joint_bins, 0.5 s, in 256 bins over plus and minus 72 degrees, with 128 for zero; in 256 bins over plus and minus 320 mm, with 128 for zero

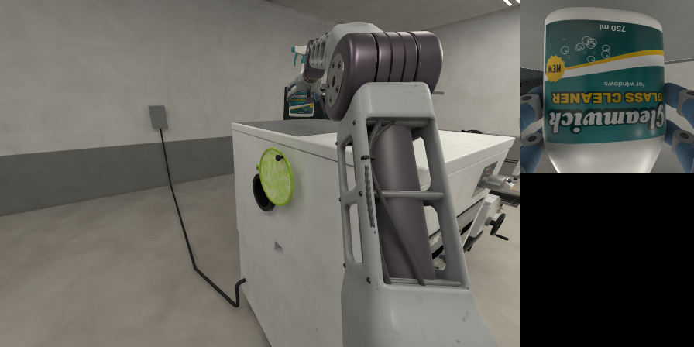R joints 31 27 53 4 34 -94, 813 -413 1670, 80 -44 -41, 48 88 0, 93, tips 19 -56 147, 18 53 147, -18 54 147, -18 -53 147. Torso joints 629. Base. Head -27 21. Camera 118 147 1640, 83 -43 -35, -46 -89 0

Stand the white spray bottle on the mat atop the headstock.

130 135 130 124 118 132 158 128 128 128 128 128 128 128 128 128 128 128 128 128 128 128 128 128 128
